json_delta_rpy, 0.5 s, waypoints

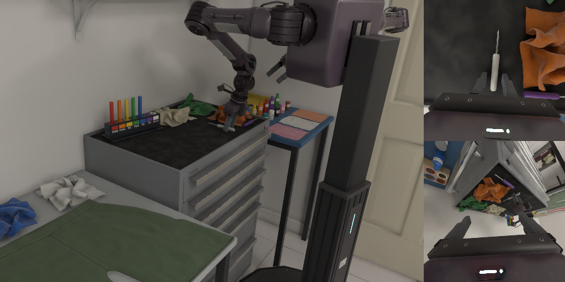R 404 -190 1158, 35 66 -67, -88 47 0, 110. L 402 74 974, 24 7 -97, 26 -97 0, 34. Base. Camera -652 1168 1545, 67 -64 -39, -67 -74 7

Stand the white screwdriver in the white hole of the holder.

{"right": {"position": {"x": -0.1, "y": 0.3, "z": 0.0}, "rotation": {"roll": -0.4, "pitch": 0.5, "yaw": -0.7}}, "left": {"position": {"x": 0.3, "y": -0.3, "z": -0.4}, "rotation": {"roll": -0.1, "pitch": 0.0, "yaw": 0.1}, "grip": 0.00}, "base": {"forward": 0.1, "left": -0.3, "turn_left": 0.0}}
